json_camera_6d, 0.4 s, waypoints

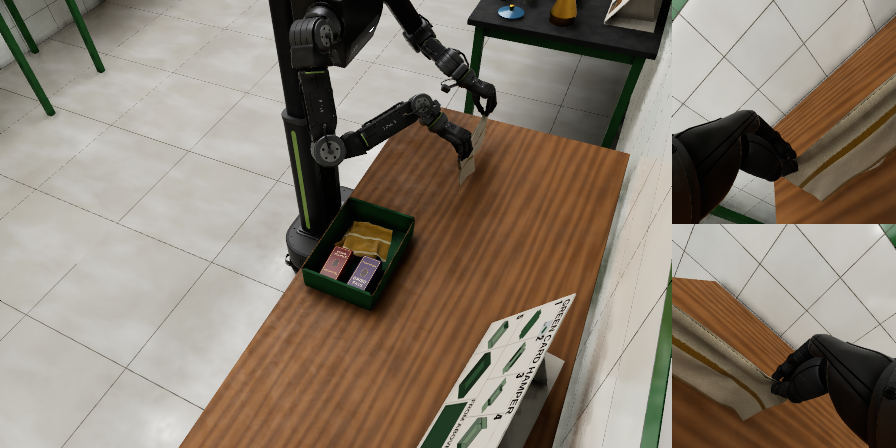R 383 -210 1646, 33 72 61, 81 12 -57, 0, tips 12 30 105, 18 42 105, 3 42 106, -10 38 102, -23 40 92. L 484 -358 1766, 32 72 61, -82 -11 56, 0, tips 12 -28 105, 18 -40 105, 4 -40 106, -11 -38 102, -23 -40 91. Base. Camera 2075, -7 -66 -75
{"right": {"position": [0.383, -0.210, 1.646], "rotation": [0.481, -0.685, 0.548, 0.814, 0.116, -0.569], "gripper": 0.000, "thumb": [0.012, 0.030, 0.105], "index": [0.018, 0.042, 0.105], "middle": [0.003, 0.042, 0.106], "ring": [-0.010, 0.038, 0.102], "little": [-0.023, 0.040, 0.092]}, "left": {"position": [0.484, -0.358, 1.766], "rotation": [-0.476, 0.680, -0.558, -0.819, -0.111, 0.563], "gripper": 0.000, "thumb": [0.012, -0.028, 0.105], "index": [0.018, -0.040, 0.105], "middle": [0.004, -0.040, 0.106], "ring": [-0.011, -0.038, 0.102], "little": [-0.023, -0.040, 0.091]}, "base": [0.000, 0.000, 0.000]}

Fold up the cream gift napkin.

{"right": {"position": [0.340, -0.221, 1.667], "rotation": [0.480, -0.683, 0.551, 0.810, 0.104, -0.577], "gripper": 0.000, "thumb": [0.014, 0.045, 0.100], "index": [0.017, 0.034, 0.102], "middle": [0.004, 0.038, 0.104], "ring": [-0.010, 0.038, 0.102], "little": [-0.023, 0.040, 0.092]}, "left": {"position": [0.441, -0.369, 1.788], "rotation": [-0.480, 0.680, -0.555, -0.812, -0.104, 0.575], "gripper": 0.000, "thumb": [0.013, -0.042, 0.101], "index": [0.017, -0.032, 0.102], "middle": [0.004, -0.037, 0.104], "ring": [-0.011, -0.039, 0.102], "little": [-0.023, -0.041, 0.091]}, "base": [0.000, 0.000, 0.000]}
